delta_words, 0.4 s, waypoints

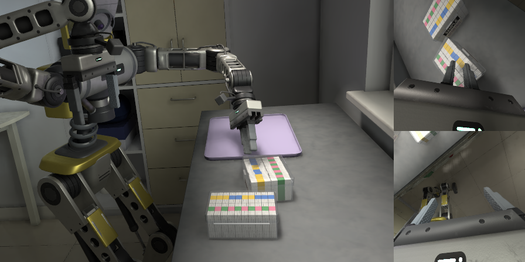R -227 210 790, 0 100 0, -41 0 -91, 110. L 112 408 994, 3 79 -61, -42 57 71, 20. Base. Camera 518, -3 33 94, 100 8 0

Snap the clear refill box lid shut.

R up 1 L left 8 down 10 near 39 tipaway 10 close 7 B500500500
